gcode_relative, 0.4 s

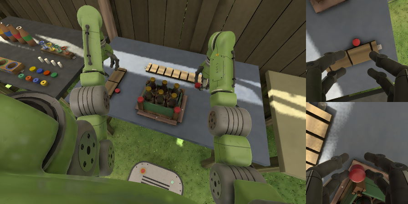R 617 -85 137, 1 0 -100, -89 -46 0, 26, tips 18 -21 147, 18 21 147, -18 22 147, -18 -22 147. L 503 402 197, 0 0 -100, -93 37 1, 42, tips 19 29 147, 18 -29 147, -18 -29 147, -18 29 146. Base. Camera 99 23 701, 49 16 -85, 32 -95 0

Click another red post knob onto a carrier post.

T1 G91 G1 X-28.2 Y58.4 Z0.1 A-0.2 B-0.2 C13.3 S26.8
T1 M100 (middle) 0.0 -1.1 -0.3
T1 M100 (ring) 0.0 1.0 -0.6
T2 G91 G1 X1.4 Y-4.4 Z-46.5 A-0.1 B-0.2 C14.8 S42.2
